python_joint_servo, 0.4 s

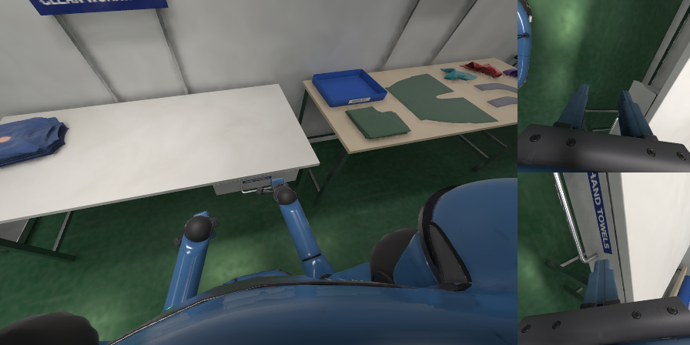R joints -6 -8 104 -6 -50 98, 549 -184 826, 73 0 -68, 68 0 73, 0. L joints -24 -16 130 -13 -93 -59, 387 133 874, 40 7 -91, 90 16 41, 45. Torso joints 681. Base. Head -12 55. Camera 99 -15 1597, 56 -12 -82, -21 -98 0
right.servo_j([-0.104, -0.134, 1.811, -0.103, -0.864, 1.713])
right.gripper.move(0.000)
left.servo_j([-0.421, -0.287, 2.261, -0.230, -1.620, -1.030])
left.gripper.move(0.045)
torso.move(0.681)
base.move(0.000, 0.000, 0.000)
head.move(-0.211, 0.961)

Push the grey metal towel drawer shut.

right.servo_j([-0.121, -0.202, 2.042, -0.085, -1.155, 1.706])
right.gripper.move(0.033)
left.servo_j([-0.422, -0.287, 2.262, -0.231, -1.620, -1.029])
